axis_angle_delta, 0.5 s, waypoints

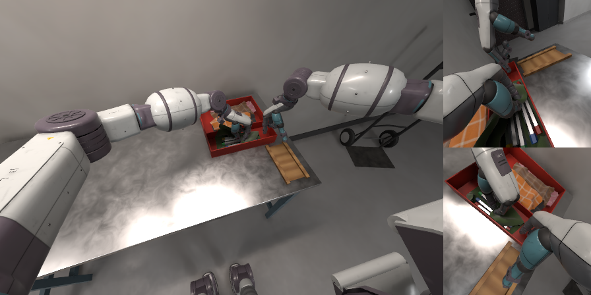R 569 -375 105, -50 -5 -86, 84 18 -50, 83, tips 21 -14 152, 22 126 154, 9 54 93. L 624 -241 49, -21 -4 -98, -4 100 -3, 0, tips 20 -48 151, 25 -66 153, 8 -56 79. Base. Head -14 54. Camera 163 -18 673, 56 -14 -81, -25 -97 0

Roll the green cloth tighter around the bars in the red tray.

right position: 0.0 0.0 0.0; gripper: 8.3; thumb: 0.0 0.0 0.0; index: 0.0 0.3 -0.1; middle: 0.0 0.0 0.0
left position: 1.2 0.5 -0.2; thumb: 0.5 -2.7 -1.2; index: 0.5 2.6 -1.2; middle: 0.0 0.0 0.0
base: 0.0 0.0 0.0
head: 0.1 0.0
